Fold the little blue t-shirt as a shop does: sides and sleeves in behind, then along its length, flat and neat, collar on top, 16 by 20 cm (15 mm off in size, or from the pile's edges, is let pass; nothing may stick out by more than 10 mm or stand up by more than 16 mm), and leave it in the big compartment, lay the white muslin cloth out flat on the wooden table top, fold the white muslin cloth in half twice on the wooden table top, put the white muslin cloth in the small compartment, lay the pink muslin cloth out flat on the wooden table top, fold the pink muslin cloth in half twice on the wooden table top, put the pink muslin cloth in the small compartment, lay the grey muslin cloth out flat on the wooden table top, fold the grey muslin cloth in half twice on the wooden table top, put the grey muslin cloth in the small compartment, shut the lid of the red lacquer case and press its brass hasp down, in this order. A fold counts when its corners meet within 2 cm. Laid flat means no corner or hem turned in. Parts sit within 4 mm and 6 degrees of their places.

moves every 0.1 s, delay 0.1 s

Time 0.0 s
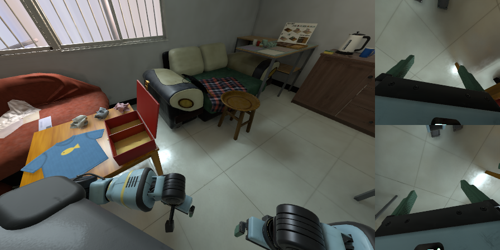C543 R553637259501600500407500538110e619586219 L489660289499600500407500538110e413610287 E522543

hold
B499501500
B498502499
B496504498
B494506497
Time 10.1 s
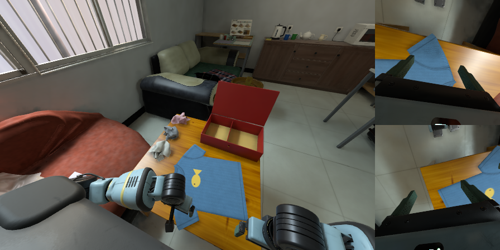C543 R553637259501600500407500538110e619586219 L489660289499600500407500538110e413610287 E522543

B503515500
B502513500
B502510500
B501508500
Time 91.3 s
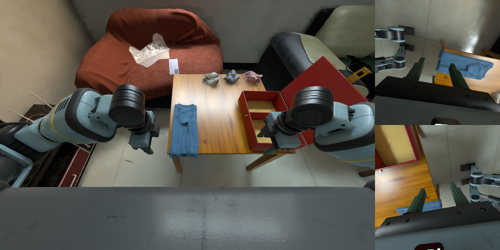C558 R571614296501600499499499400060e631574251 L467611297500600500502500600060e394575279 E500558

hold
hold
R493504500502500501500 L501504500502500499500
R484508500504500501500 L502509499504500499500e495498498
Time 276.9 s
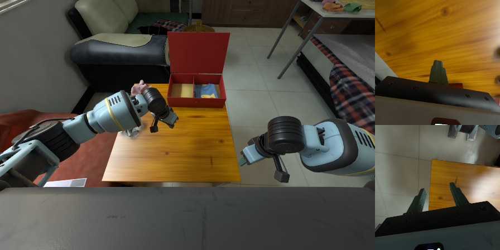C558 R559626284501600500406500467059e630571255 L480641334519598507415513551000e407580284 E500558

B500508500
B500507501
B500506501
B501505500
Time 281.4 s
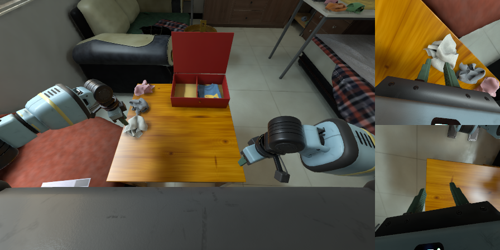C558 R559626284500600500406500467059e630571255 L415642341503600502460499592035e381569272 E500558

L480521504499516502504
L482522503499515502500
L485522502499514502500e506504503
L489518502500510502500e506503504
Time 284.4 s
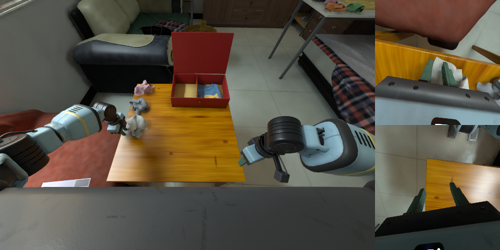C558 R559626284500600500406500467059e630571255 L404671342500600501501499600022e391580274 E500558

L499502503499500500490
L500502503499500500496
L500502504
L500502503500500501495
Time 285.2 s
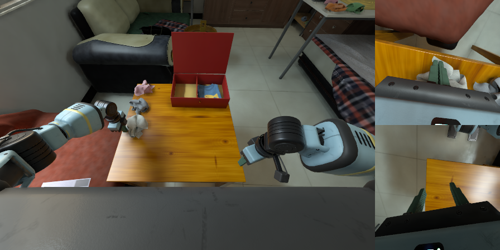C558 R559626284500600500406500467059e630571255 L404671344500600500501500600002e394580277 E500558

hold
L500497500
L500493499
L500487498
L501483498
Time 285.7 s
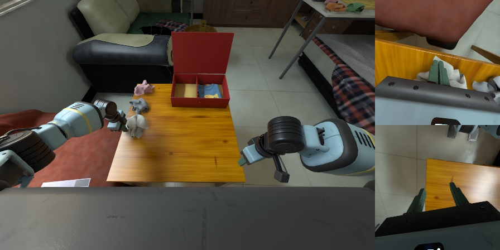C558 R559626284500600500406500467059e630571255 L404669344500600500501500600002e391579276 E500558

L502480498e487488498
L502481498
L501485498
L500490499
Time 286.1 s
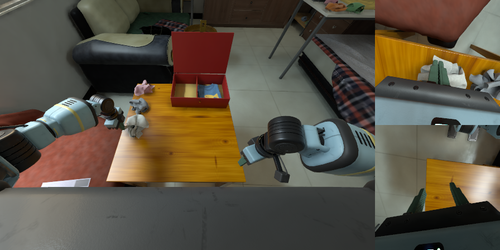C558 R559626284500600500406500467059e630571255 L405660343500600501501499600002e387574274 E500558

L501495499
hold
hold
hold
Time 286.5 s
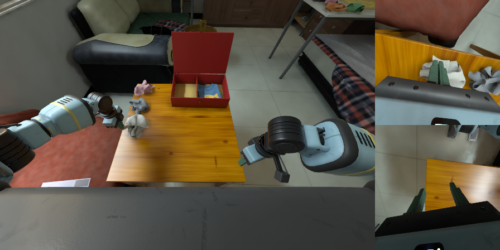C558 R559626284500600500406500467059e630571255 L405658343500600500501500600002e386574274 E500558

L501494500
L502487499
L503477498
L505470497
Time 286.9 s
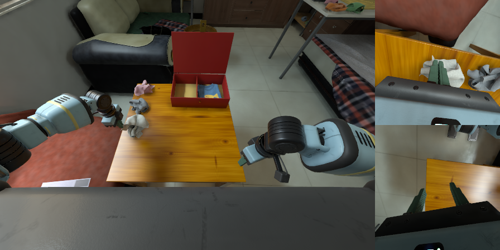C558 R559626284500600500406500467059e630571255 L406653342500600500501500600002e383571273 E500558

L507466496
L509466495
L509466495e492484500
L510467495
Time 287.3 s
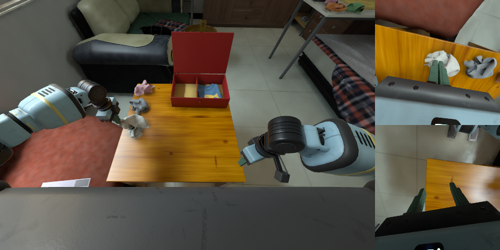C558 R559626284500600500406500467059e630571255 L409638341500600500501500600002e379565272 E500558

L512466495
L514467494
L516467494
L517467494
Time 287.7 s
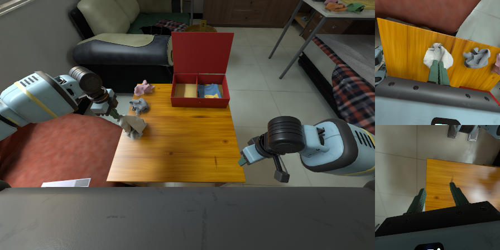C558 R559626284500600500406500467059e630571255 L415623338500600500501500600002e377560272 E500558

L518468494
L519470494
L521470494e503488507
L522472493e504489507
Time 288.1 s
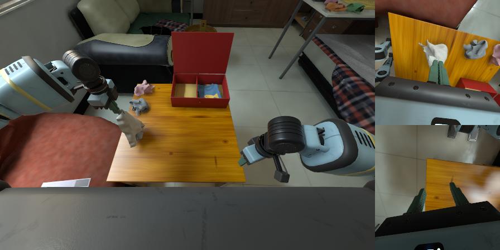C558 R559626284500600500406500467059e630571255 L424609335500600500501500600002e377555274 E500558

L523474493e506491508
L523476493e507491509
L524476493
L526477493
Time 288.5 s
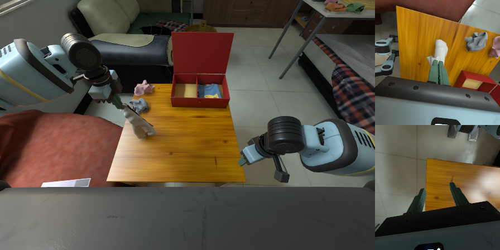C558 R559626284501600500406500467059e630571255 L434598332500600500501500600002e380551277 E500558

L527478494
L528479493
L530479493
L531481493
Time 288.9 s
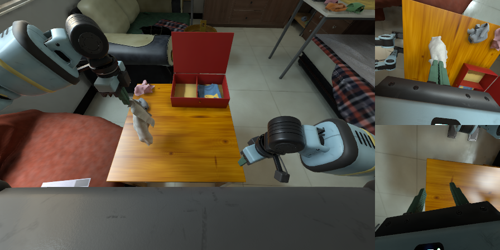C558 R559626284501600500406501467059e630571255 L446588329500600500501500600002e386548283 E500558

L531483493e518488514
L529485494e516482512
L523488495e513485509
L516493496e511492507
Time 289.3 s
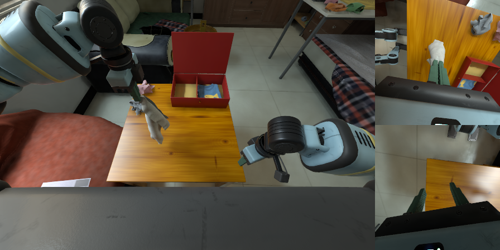C558 R559626284500600500406500467059e630571255 L459582327500600500501500600002e393543288 E500558

L508497498
hold
hold
hold
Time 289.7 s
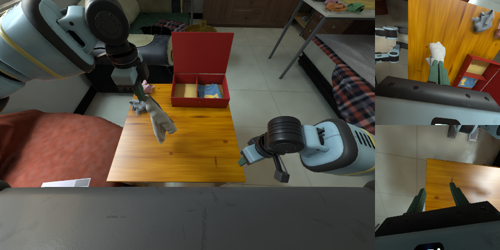C558 R559626284500600500406500467059e630571255 L461581326500600500501500600002e395542289 E500558

hold
hold
hold
hold
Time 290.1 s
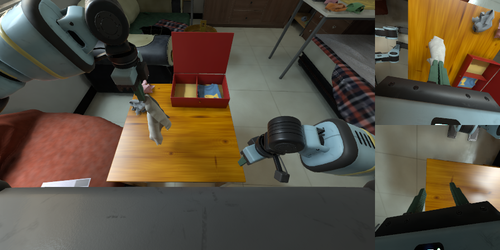C558 R559626284500600500406500467059e630571255 L461581326500600500501500600002e395542289 E500558

hold
hold
hold
hold
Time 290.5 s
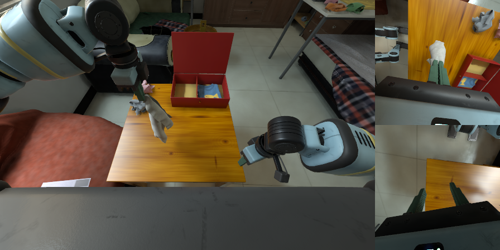C558 R559626284500600500406500467059e630571255 L461581326500600500501500600002e395542289 E500558

hold
hold
hold
hold
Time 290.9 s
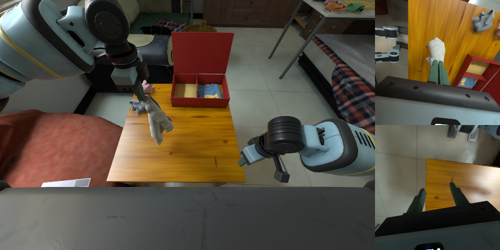C558 R559626284500600500406500467059e630571255 L461581326500600500501500600002e395542289 E500558

hold
hold
hold
hold
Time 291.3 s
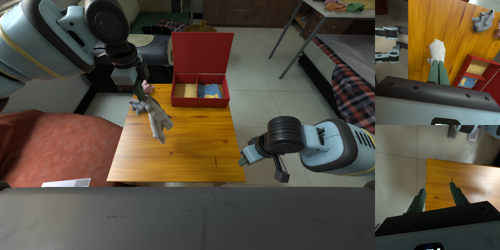C558 R559626284500600500406500467059e630571255 L461581326500600500501500600002e395542289 E500558

hold
hold
hold
hold
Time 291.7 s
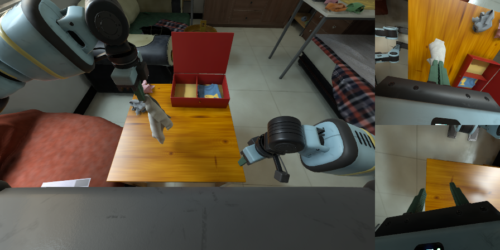C558 R559626284500600500406500467059e630571255 L461581326500600500501500600002e395542289 E500558

hold
hold
hold
hold
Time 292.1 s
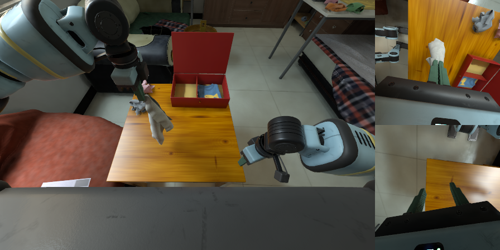C558 R559626284500600500406500467059e630571255 L461581326500600500501500600002e395542289 E500558

hold
hold
hold
hold
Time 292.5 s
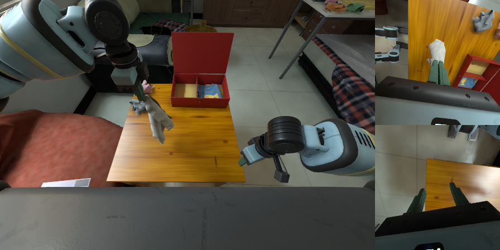C558 R559626284500600500406500467059e630571255 L461581326500600500501500600002e395542289 E500558

hold
hold
hold
hold
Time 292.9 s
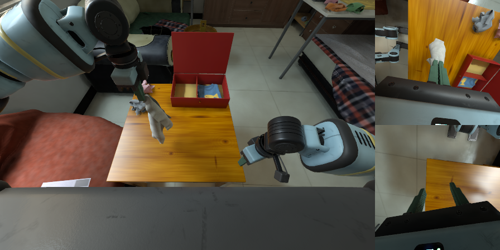C558 R559626284500600500406500467059e630571255 L461581326500600500501500600002e395542289 E500558

hold
R498500503501498502500
R497500506503496503500
R494500510505493505500
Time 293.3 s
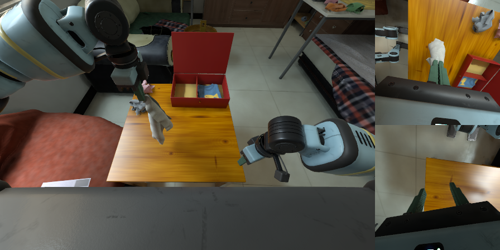C558 R559626286498600502407499464059e631570255 L461581326500600500501500600002e395542289 E500558

R492500512506491508497
R490500514506490509500
R489500515507490509500
R488501516507489509500
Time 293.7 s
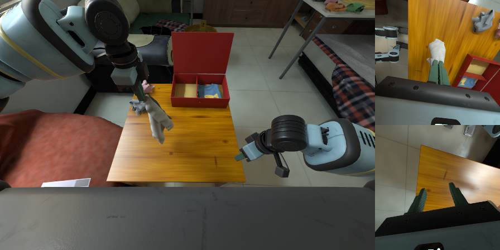C558 R554626291485598510414492450056e632570253 L461581326500600500501500600002e395542289 E500558

R487501516507489509500
R486500515508490510500
R486500515508490510496
R486501515507489509500
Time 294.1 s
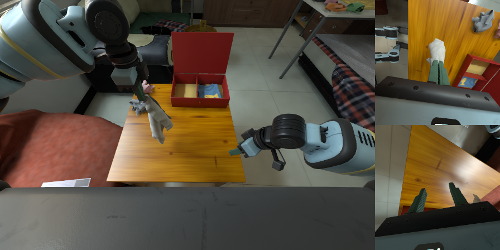C558 R548626298469594517425487435052e632570251 L461581326500600500501500600002e395542289 E500558

R485501515507489509500
R484501516507489510500
R484501515507490510500
R484500515508490510500
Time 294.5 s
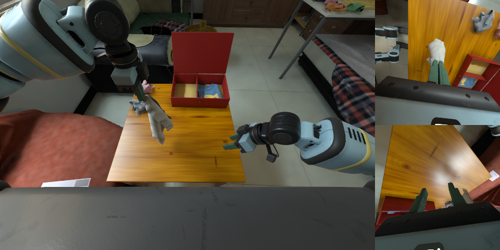C558 R541627305453586519439484422052e631573252 L461581326500600500501500600002e395542289 E500558

R483500515508491510497
R482501515508492511500e495505504
R481501515508493512500
R481501515508494512500
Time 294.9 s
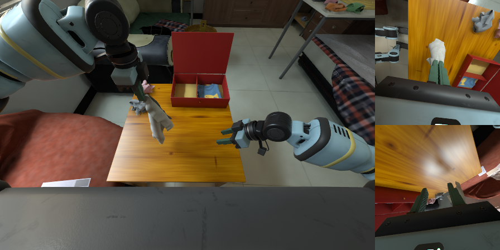C558 R534628312437575522452485413049e629575253 L461581326500600500501500600002e395542289 E500558

R480502515508494512500
R479502515508494512500
R478502515508494512497
R477502515509494513500
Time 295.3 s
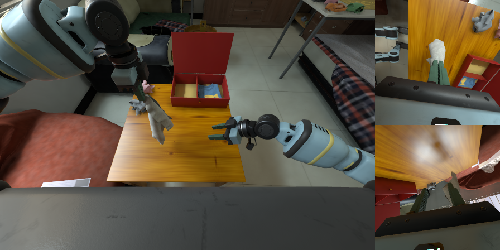C558 R524629318423559523464488408046e624582256 L461581326500600500501500600002e395542289 E500558

R477502514509494513500
R476503515509494512500
R475503515508494512500
R475503514508494511500e471526504
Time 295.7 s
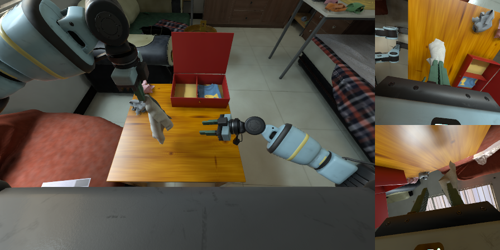C558 R513630324411540521474494404046e613593257 L461581326500600500501500600002e395542289 E500558

R477502512508495511500e470523504
R482501509506496508500
R488501506504497506500
R494501504
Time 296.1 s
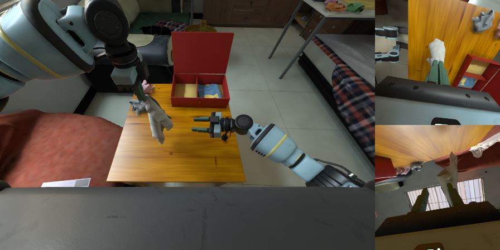C558 R505631328405527518482499402046e602601258 L461581326500600500501500600002e395542289 E500558

R498501501
hold
hold
L501500500500497500500
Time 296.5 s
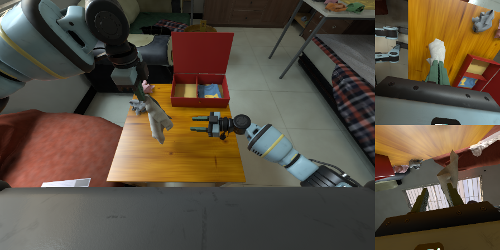C558 R505631329405526518482500402046e601601258 L461581326500600500501500600002e395542289 E500558

L501500499500493500500
L502500497500489500500
L503500496500486500500
L504500496500483500500
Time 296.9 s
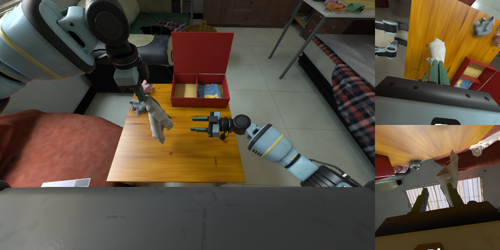C558 R505631329405526518482500402046e601601258 L462581325500600500486500599002e395542289 E500558

L504500496500482500500
L503500496500482500500
L503500496500482500500
L504500496500482500500
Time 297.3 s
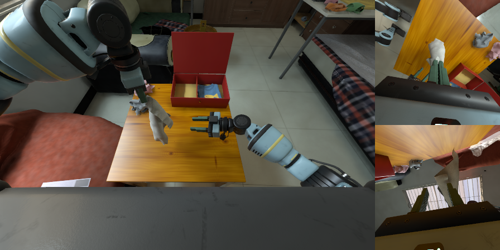C558 R505631329405526518482500402046e601601258 L463581323500600500459500591002e396543290 E500558

L504500496500482500500e500497500
L504500496500482499500
L503499496500482499500
L503500496500482500500
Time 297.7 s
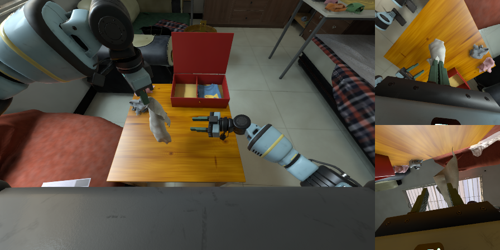C558 R505631329405526518482500402046e601602258 L465581322500600500436500576002e396542290 E500558

L504500496500482500500
L504500496500482500500
L503500496500482500500
L503500496500482500500
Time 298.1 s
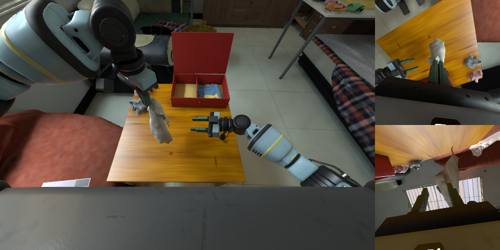C558 R505631329405526518482500402046e601602258 L466581320500600500417500556002e397543290 E500558

L503500496500482500500
L504500496500482500500
L504500496500482500500e501497501
L503500496500482500500e499496500
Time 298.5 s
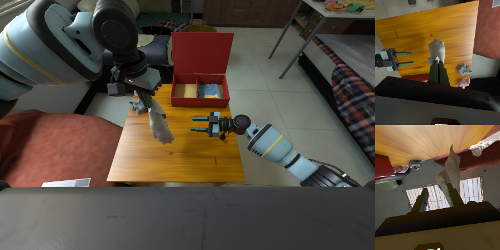C558 R505631329405526518482500402046e601601258 L468581318500600500405500531002e398542291 E500558

L503500496500482499500
L503500496500482499500
L504500496500482500500
L504500496500483500500
